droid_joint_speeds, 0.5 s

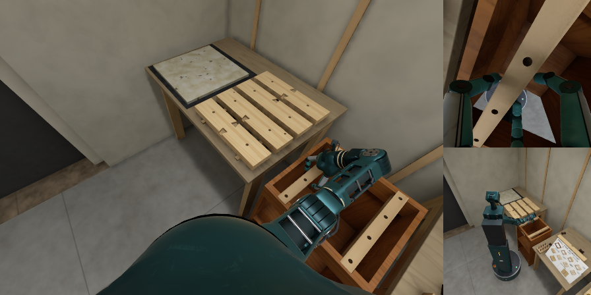R joints 59 44 56 45 -99 95, 422 -405 44, 6 4 -100, -83 -56 -7, 68, tips 0 -43 152, 36 21 153, -36 21 152. Torso joints 663. Base. Camera 102 -4 728, 58 -3 -82, -6 -100 0

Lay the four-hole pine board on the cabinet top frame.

[0.00, 0.03, 0.28, 0.03, -0.20, 0.26, 0.37, 0.000, -0.026, 0.000, 0.025, 0.015, 0.000, -0.024, 0.014, 0.000, 0.000, 0.000, 0.000, 0.000]
